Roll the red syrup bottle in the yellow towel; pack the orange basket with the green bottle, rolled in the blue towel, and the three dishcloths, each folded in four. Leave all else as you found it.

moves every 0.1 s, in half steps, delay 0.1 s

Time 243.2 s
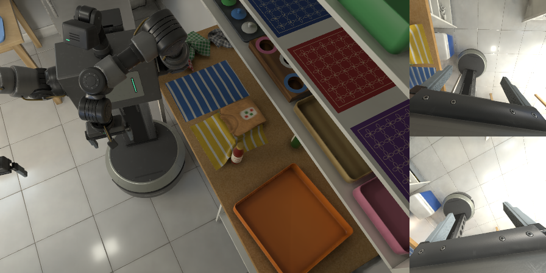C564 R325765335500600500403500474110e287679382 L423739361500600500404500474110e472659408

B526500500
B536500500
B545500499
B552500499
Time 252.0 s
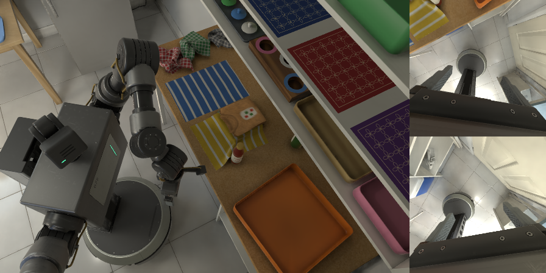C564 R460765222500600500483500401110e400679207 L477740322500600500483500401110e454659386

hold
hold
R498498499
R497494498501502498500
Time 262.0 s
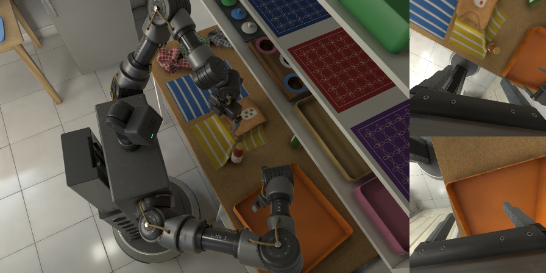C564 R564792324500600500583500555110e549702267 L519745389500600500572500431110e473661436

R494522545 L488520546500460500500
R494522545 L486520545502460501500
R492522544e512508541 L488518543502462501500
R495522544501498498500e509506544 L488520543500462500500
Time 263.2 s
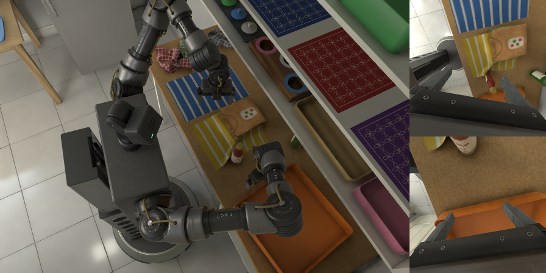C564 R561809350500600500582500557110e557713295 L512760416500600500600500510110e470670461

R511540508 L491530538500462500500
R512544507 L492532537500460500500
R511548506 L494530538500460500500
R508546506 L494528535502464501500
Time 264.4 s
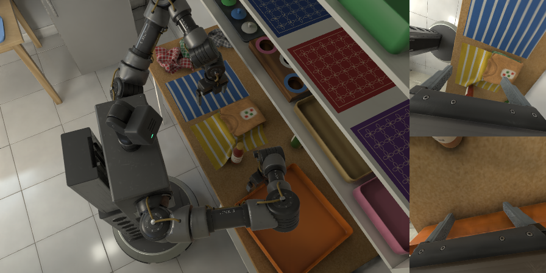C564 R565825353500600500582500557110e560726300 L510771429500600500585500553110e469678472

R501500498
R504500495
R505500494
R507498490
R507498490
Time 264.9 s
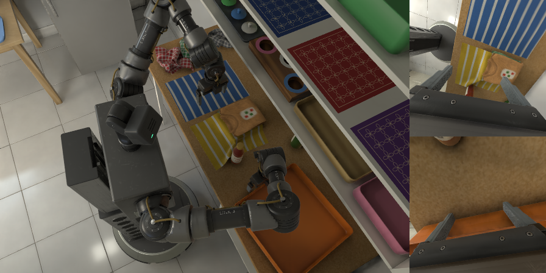C564 R566825352500600500582500557110e560726299 L510771429500600500585500553110e469678472

R506500489
R506500489
R507500488
R508500489
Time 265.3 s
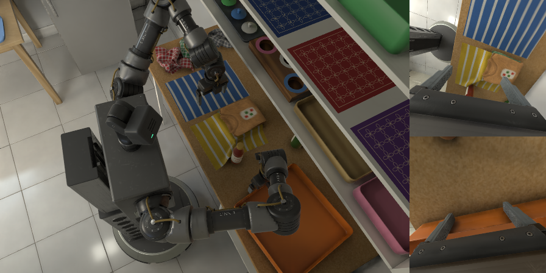C564 R567825350500600500582500557110e560726297 L510771429500600500585500553110e469678472

R508500489
R508500489e500496490
R507500488e499492492
R506500489
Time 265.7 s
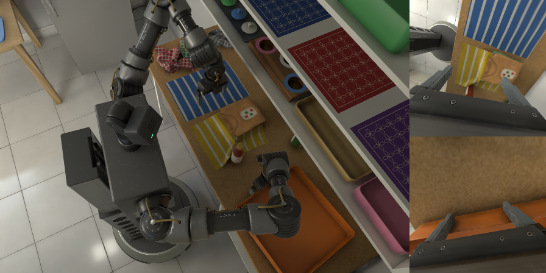C564 R568825348500600500582500557110e560726295 L510771429500600500585500553110e469678472

R506500489
R508500489
R508500489
R508500489
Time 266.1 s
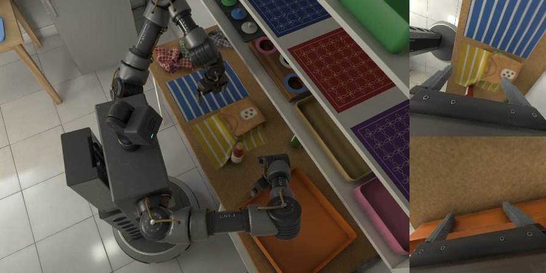C564 R570825346500600500582500557110e560725293 L510771429500600500585500553110e469678472

R507500488
R507500488
R506500489
R505500494
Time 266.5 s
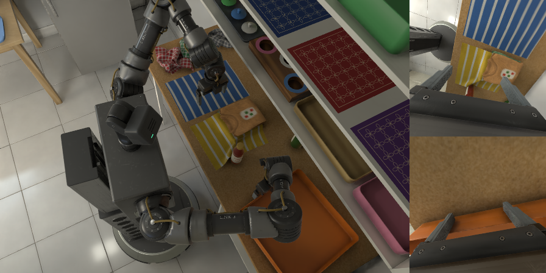C564 R571825344500600500582500557110e560725292 L510771429500600500585500553110e469678472

R504500495
hold
hold
R500500500
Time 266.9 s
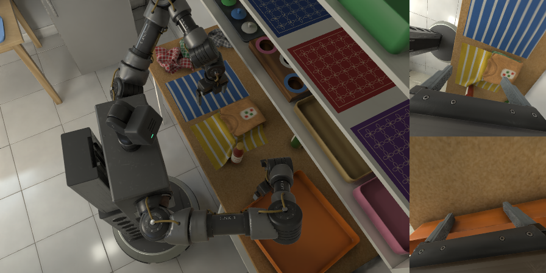C564 R572825343500600500582500557110e560725291 L510771429500600500585500553110e469678472

hold
R499494502502498501500 L499500502500496500500
R496482505503494500500 L499504504500490500500
R492464507507486498495 L497506510500482500500e495502506
R488448509508480496500 L496510515497476500500e493506512
R487438510511476496492 L496512519497470500500
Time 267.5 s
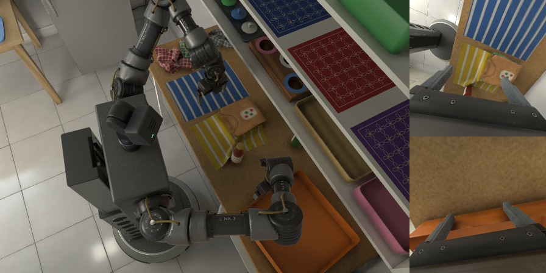C564 R571822343501600502580498560110e560723290 L510771430500600500581501559110e469678473

R485436514512472497500 L496514519497464500500
R485444514514468495497 L496514522496460499500
R485458514513468492500 L499514522494460501500
R484470511512468491500 L498516523496460502500
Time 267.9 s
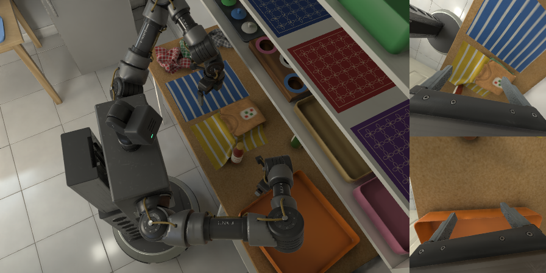C564 R568809346503599512564489576099e557714282 L509774434500600496562503578110e466682479

R483480510511470488500 L499516522496460502500
R487486508511470486497e492488477 L499516522497460500500
R485488506511470486500 L500514520497462500500e492532531
R484488505510470487500 L498514519497460500500
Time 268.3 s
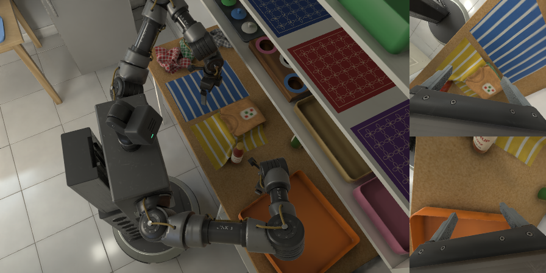C564 R565805348509598520546478586096e556712277 L509778439500600494538506592110e464687484

R484488505510470487500 L500514517496460499500
R485490506511470486500 L501514518496460499500
R484490505511470486500 L502514517496460502500
R484492505511470486497 L502514514496462502500
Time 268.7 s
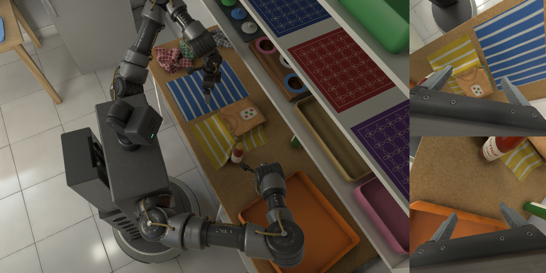C564 R562803349512595528527470591096e555712273 L509780442502600491514508599110e463691488

R484492505511470486500 L503514512497462500500
R484492505511470486500 L505514514496460499500
R482492504511470486500 L505512514497460500500e492510511
R482494504511470486497 L504512511496460502500e493510510
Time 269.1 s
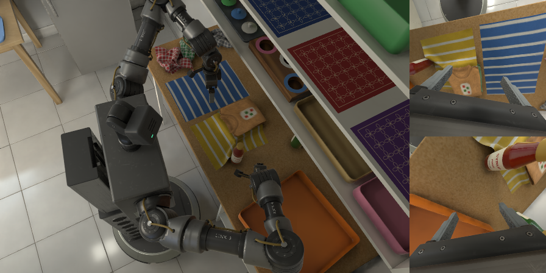C564 R559801350515591538504461592093e554714267 L509783445504599489487511599110e461695491

R482496504511470486500 L506512509496462502500e494508508
R482496507511470486500 L507514508493462502500
R484496508511470486500 L508512506492460504500
R481496508511470486500e495514474 L508512506491462506500e499526514
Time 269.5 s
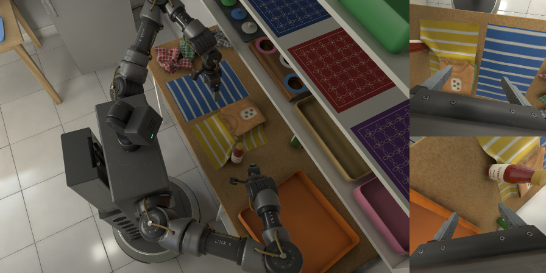C564 R555800351515586549477455586090e553718260 L511786447506599487457515589110e460698493

R481496508509470484500e495514476 L506512505491462506500
R481496508508470483497 L508514506491462506500
R483498510507474480497 L508514506491462506500
R484498511508476476497 L508512506491462506500
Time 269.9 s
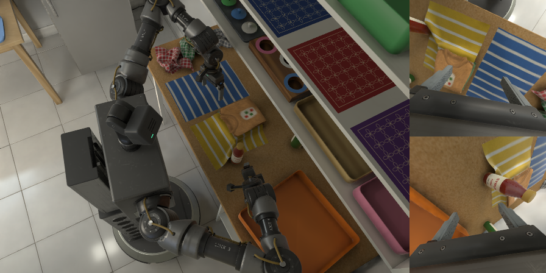C564 R552799353513582556458454578090e553720257 L512788448506598482437517576110e460702496

R484500511506476475497 L509510504491462506500
R484500511506476475500 L509512504490462507500
R483500512506478475500 L511512506490462507500
R483500512506478475500 L511512506491462506500
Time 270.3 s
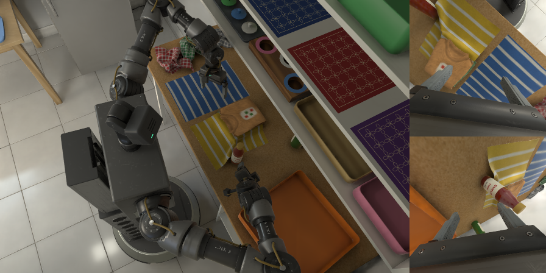C564 R549799355517577562438460567087e553725255 L514791449507597477418519555110e459706498

R484500515506478475500 L511510506491462506500
R484502515506476475500 L511510506491462506500
R481502516506476475500 L511510506490462507500e496512505
R482502517506476475500 L512512504491462506500
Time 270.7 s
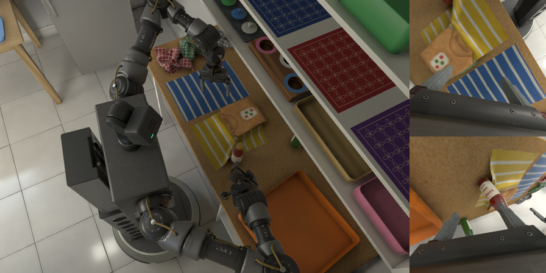C564 R545799358520571568422470554087e553730254 L516793450509596473406518530110e458710500

R481502518506476475500e504534498 L512512504491462506500
R481504518506476475500e502534497 L514510505491462506500
R480504517506476475500e499540494 L514510505490462507500
R482506517505478476500e499546494 L514510505491464506500e496514505
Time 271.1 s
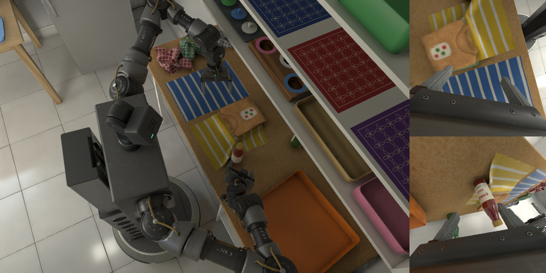C564 R541800362520564575408485537087e554739253 L519795452513594469401514499110e456714501

R482504517504480478500 L512508504491468506500
R486502515504484481500 L510504503494474505500
R487506510505488486500 L506508502495478504500
R495502506503492492500 L506502502497486500500
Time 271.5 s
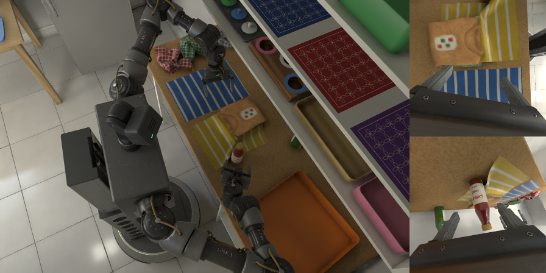C564 R538801365519559579403498524087e553747253 L521797452516593467403509478110e456716502

hold
hold
hold
R501504506
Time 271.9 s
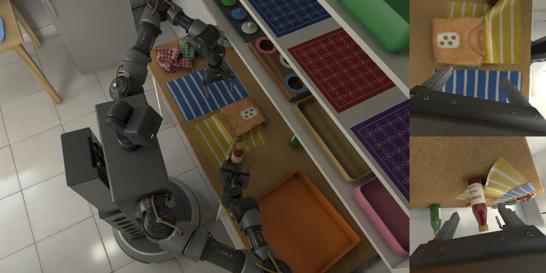C564 R537801366518558580402500522087e553748253 L522797452518593467404509473110e456716502

R502510514500500500497
R505516524
R504520531501500498496
R507524538
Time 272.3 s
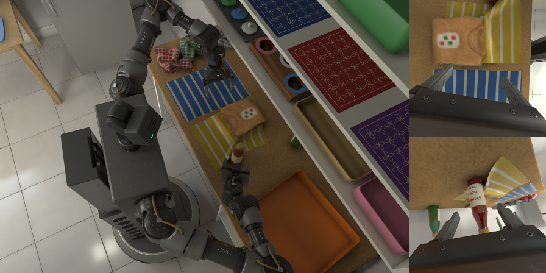C564 R538803369518558580402500522083e554750255 L522797452518593467404509473110e456716502

R507528540500500500497
R509530542
R509530542
R507528538
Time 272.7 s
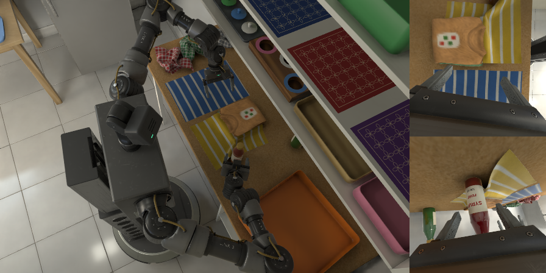C564 R540810378518558580402500522080e557757265 L522797452518593467404509473110e456716502

R508524533500500500497e505520534
R504520525e504512528
R504512518
R503506510
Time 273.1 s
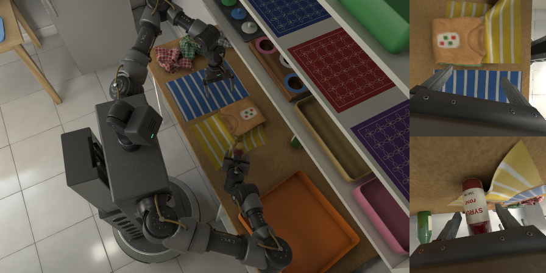C564 R541814383518558580402500522077e557760270 L522797452518593467404509473110e456716502

R500502503
hold
hold
hold
R500500500500500500460
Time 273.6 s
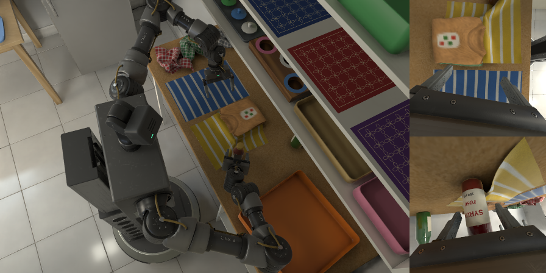C564 R541815384518558580402500522077e557761271 L522797452518593467404509473110e456716502

R500500500500500500460
R500500500500500500460
R500500500500500500460
R497500500500500500460
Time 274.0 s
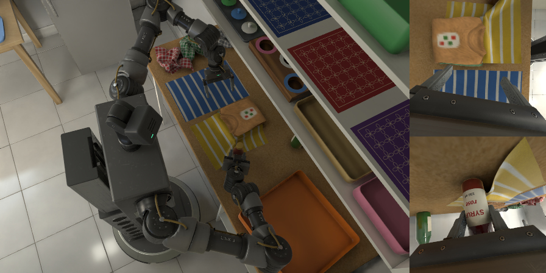C564 R541815384518558580402500522047e557761271 L522797452518593467404509473110e456716502

R497500500500500500490
R498500499500500500490
R500500500500500500490
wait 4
R501486498
R504474498
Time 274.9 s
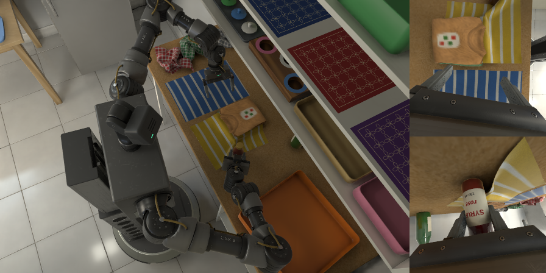C564 R541815384518558580402500522047e557761271 L522797452518593467404509473110e456716502

R511462496501500498500
R518460493501502498500
R529468492501508498500
R542482491500516500500
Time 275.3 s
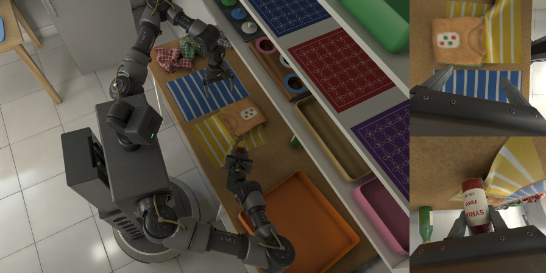C564 R544807383520557580403500524047e558753270 L522797452518593467404509473110e456716502

R556490492500522500500
R568492493500524500500e503482500
R575494494501522498500e501482498
R580494493501522498500e500488497
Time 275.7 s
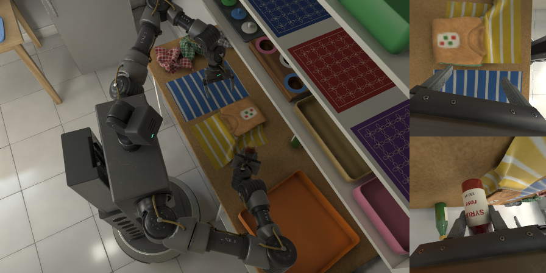C564 R556806382530557576407500537047e559751270 L522797452518593467404509473110e456716502

R583496493500522500500e500492500
R585496494500524500500e502490507
R582496497500524500500e506492509
R580496497501522498500e503492512
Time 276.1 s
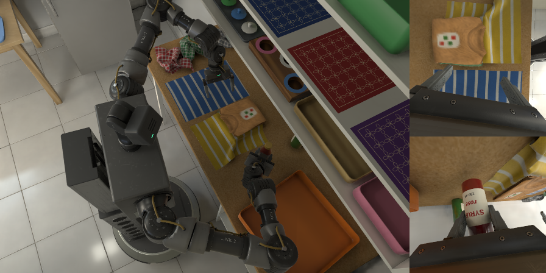C564 R572806381542557571414500551047e559749270 L522797452518593467404509473110e456716502

R576496495501522498500
R574498495500520500500
R571498496500520500500
R571500499500520500500
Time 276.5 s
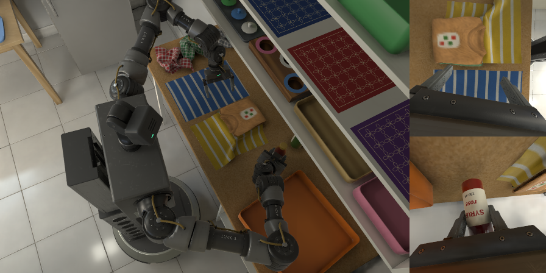C564 R590806380552557563423500564047e560748274 L522797452518593467404509473110e456716502

R572500497500522500500
R571500499500520500500
R570502497501520498500
R567504498501520498500
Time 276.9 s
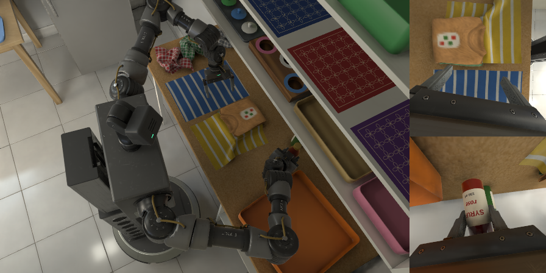C564 R605806380561557555433500574047e561748279 L522797453518593467404509473110e456716502

R566506499501514498500
R564510498500508500500e502500524
R558516499
R550516500
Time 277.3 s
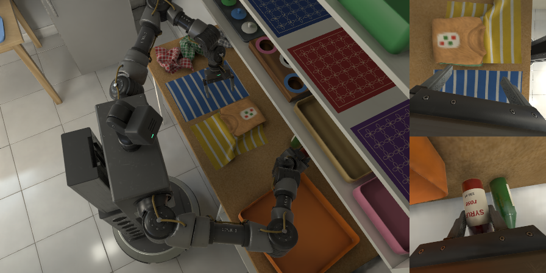C564 R618809380565557551439499579047e561749284 L522797453518593467404509473110e456716502

R537516500
R526512499
R513512500
R503510500
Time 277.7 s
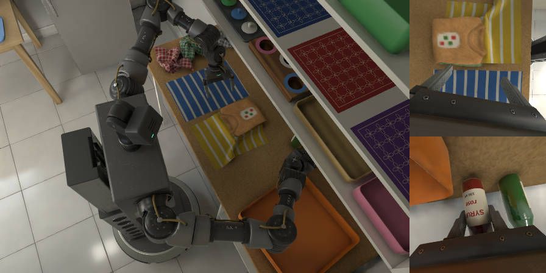C564 R624812380564557551439500579047e561751286 L522797452518593467404509473110e456716502

R498506499
R498504499
R497504500
hold
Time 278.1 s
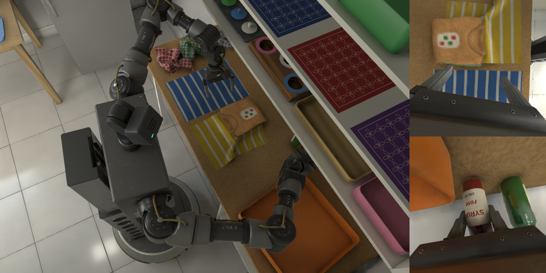C564 R624814380565557551439500579047e561753287 L522797452518593467404509473110e456716502

hold
R500498500
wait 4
R498496499
hold
R497496500
R497496500
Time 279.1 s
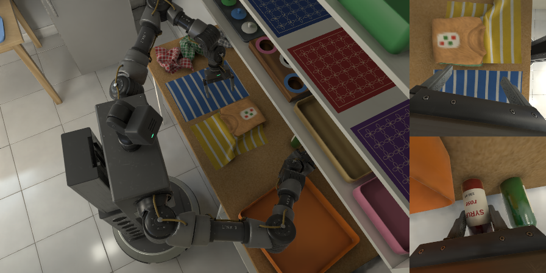C564 R624814380565557551439500579047e561753287 L522797452518593467404509473110e456716502

hold
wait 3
R498500499
R498502499
R498504499
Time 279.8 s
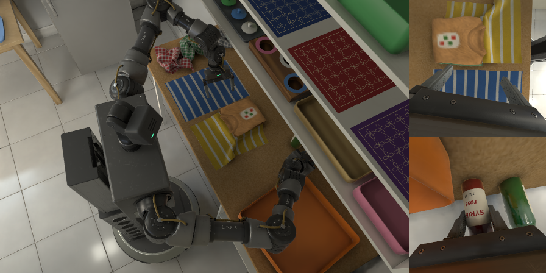C564 R624814380565557551438500579047e561753287 L522797452518593467404509473110e456716502

hold
R498498499
hold
R500498500
hold
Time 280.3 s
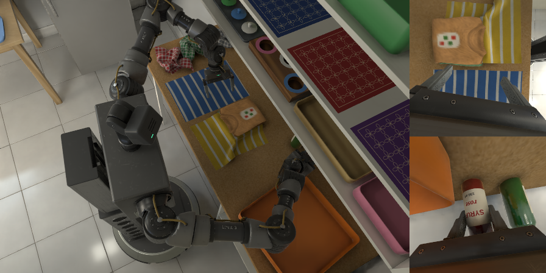C564 R624814380564557551439499579047e561753286 L522797452518593467404509473110e456716502

hold
hold
R500500500500500500528
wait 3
R500500500
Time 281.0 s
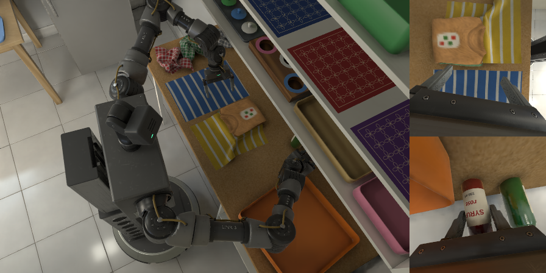C564 R624814380564557551439500579068e561753287 L522797452518593467404509473110e456716502

hold
hold
hold
R487486488 L501504498
R472472477500500500503 L501508496497498500496
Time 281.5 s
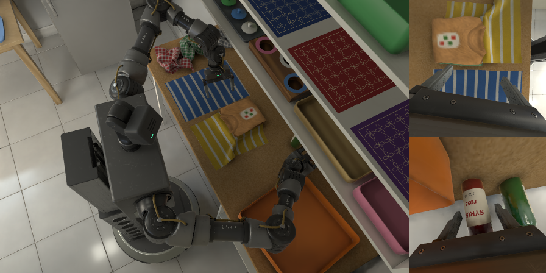C564 R623814379564557551438500579075e561753286 L522798452518593467404509473110e456716502

R458456463 L502512494496498499500
R447454460500502500506 L502516494493496500496
R441468465503508510500 L502520494493496500500
R440486477507514520504 L503522492493496500497
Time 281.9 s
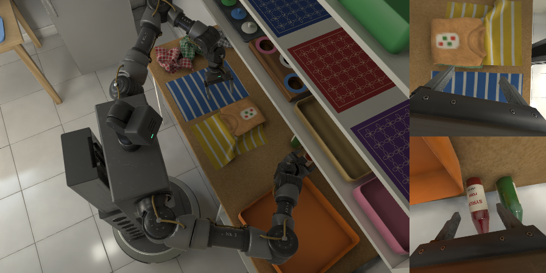C564 R614806373565557550439499580082e560749278 L522800451518592464405508471102e456718503

R440500490510518527500 L506522492493496500500
R440504500512520531504 L506524492493496500496
R440506510512520534500e505486524 L508520493493496500500
R440506517512522534504 L508520493493496500497
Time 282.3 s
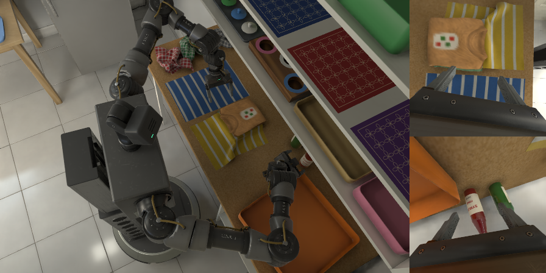C564 R601806371558566547453480586090e560746276 L524806450519589460405506468095e457723504

R443504522512522534500 L508518493490496500500
R444504528512522534504 L506520492490496500496
R448504529512520534500 L508516493491496498500
R451504528512520531500 L509516494493494500497
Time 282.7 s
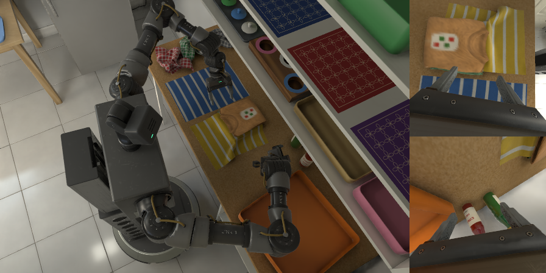C564 R591807376550574545470466589098e561745282 L525809448520587455406504466088e457726504

R456504525509524532500 L509514494493494500500
R458504523506526529504 L509514494493496500496
R463506522502530527500 L509512494491496498500
R463510522501530526500 L510512497490496500497
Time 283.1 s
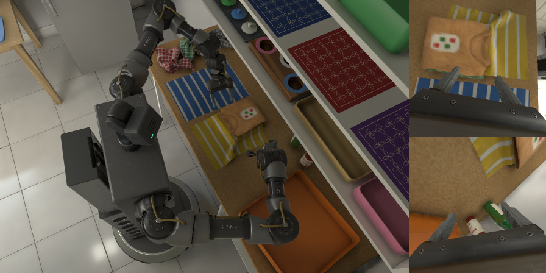C564 R582807381541581542494456590102e562745290 L527812447522585452407503462081e458729505

R462514521498532526500e499486562 L510510497492496501500
R462514521498532526503e496472562 L510508497493496500500
R463516522499532524500e494468561 L511506496494496498500
R466518522499532524500e492472557 L510506497496498499497
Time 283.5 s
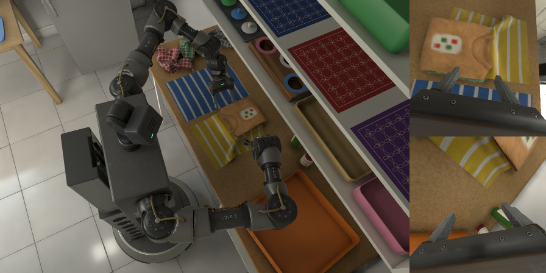C564 R575810385534588533522458588105e561742302 L529814447524582447409501460078e458731505

R466520525499532524500e491480556 L514506498
R469522524499532524503e489480552 L517506498
R470526523499530524500e489494544 L520508500
R473524522501530526500 L520506503
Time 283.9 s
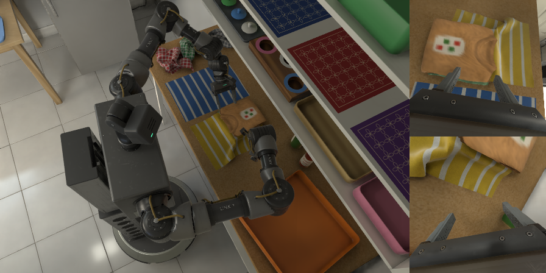C564 R568815390526593526547464580108e559737313 L532815446524581446409500459075e460732504

R475520524501532526500 L525502506
R479522522499532524500 L525504504500498500497
R481524518493532522500e486506542 L528506503e527494488
R484524518490530520500e482492557 L528504506500500500500e523496490
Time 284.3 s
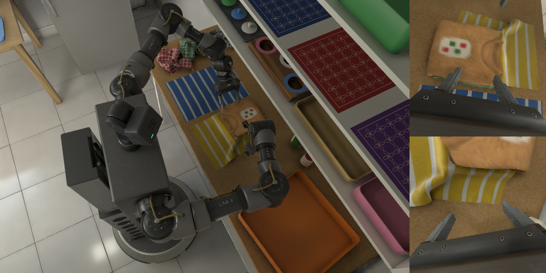C564 R563820395513597520572477566108e557740322 L537816447524581446409500458072e465733502

R487524518485532516500e473482565 L531502508e527496488
R488528516482532514500e467482573 L528504509e524502488
R490526513482528514500e465486569 L530502507e524500488
R493524510483524512500e466494562 L525500506e520502490
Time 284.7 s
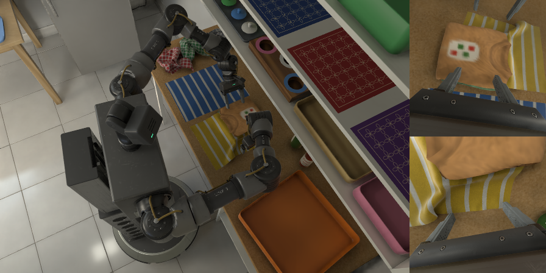C564 R561825398505600507586492550108e550737336 L543817449524581446409500459072e470733500

R495518506488520509500e471506546 L522498504e516500492
R495514504491514506500e479508534 L516500502e512500494
R497508500495508504500 Le504504498
L502500501
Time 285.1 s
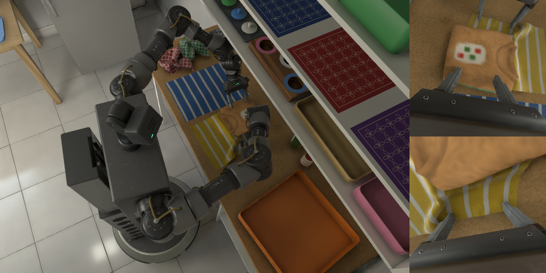C564 R560828399501600500591499541108e547738343 L547817450524581446409500459072e472733499

hold
hold
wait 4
R501500498
hold
